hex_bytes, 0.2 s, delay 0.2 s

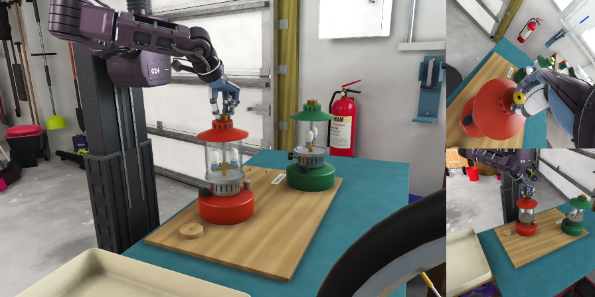R -10 171 899, -1 100 -1, 62 2 78, 21, tips 12 22 104, 20 56 105, 5 56 105, -8 33 55, -18 33 49. Base. Camera 1281, -1 28 96, 100 4 0

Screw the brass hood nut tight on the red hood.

80A802803806811B9EEF38008008007FA7F27F68017F28018018027EE7FA8017F4800800800
